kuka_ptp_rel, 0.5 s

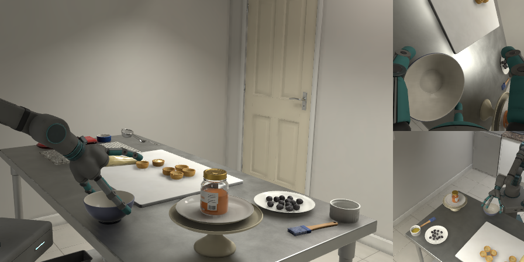R joints -52 -60 41 137 2 16 58, 329 287 100, 44 57 -69, 90 -25 36, 184, tips 0 -107 178, 92 53 178, -92 54 178. Camera 735 -858 507, -14 97 -19, 99 15 1

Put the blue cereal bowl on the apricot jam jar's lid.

PTP_REL {A1 -0.32, A2 -0.08, A3 0.60, A4 0.88, A5 -0.72, A6 -1.41, A7 0.90}
GRIP(167.0)
SET_thumb({thumb_x 0.0, thumb_y 14.0, thumb_z 1.0})
SET_index({index_x -12.1, index_y -7.2, index_z 0.8})
SET_middle({middle_x 10.5, middle_y -7.1, middle_z 1.4})
